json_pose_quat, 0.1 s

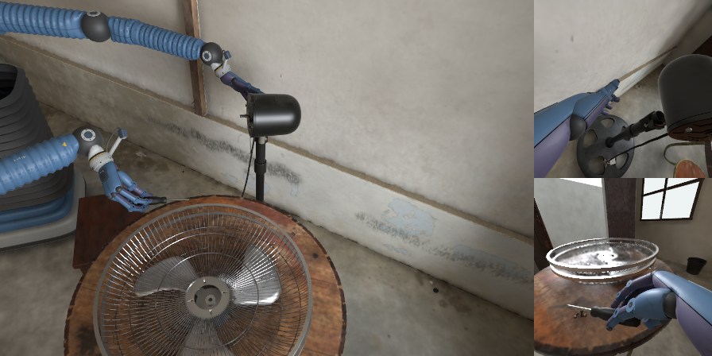R 670 -703 753, 68 -20 -71, -22 -97 7, 17, tips 13 24 145, 24 53 142, 6 60 143, -9 35 58. L 1045 -357 764, -11 -87 -49, -88 -15 45, 5, tips 62 -120 84, 26 -137 132, -5 -143 138, -21 -132 135. Camera 765 -1476 1616, 23 65 -73, 96 -29 5
{"right": {"position": [0.670, -0.703, 0.753], "rotation": [0.074, 0.920, -0.087, 0.374], "gripper": 0.017, "thumb": [0.013, 0.024, 0.145], "index": [0.024, 0.053, 0.142], "middle": [0.006, 0.060, 0.143], "ring": [-0.009, 0.035, 0.058]}, "left": {"position": [1.045, -0.357, 0.764], "rotation": [0.454, 0.725, -0.469, 0.221], "gripper": 0.005, "thumb": [0.062, -0.120, 0.084], "index": [0.026, -0.137, 0.132], "middle": [-0.005, -0.143, 0.138], "ring": [-0.021, -0.132, 0.135]}}

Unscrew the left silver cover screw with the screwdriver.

{"right": {"position": [0.684, -0.667, 0.795], "rotation": [0.096, 0.944, 0.021, 0.315], "gripper": 0.002, "thumb": [0.017, 0.052, 0.143], "index": [0.021, 0.041, 0.137], "middle": [0.005, 0.045, 0.136], "ring": [-0.009, 0.035, 0.059]}, "left": {"position": [1.046, -0.357, 0.763], "thumb": [0.062, -0.121, 0.084], "ring": [-0.021, -0.133, 0.135]}}
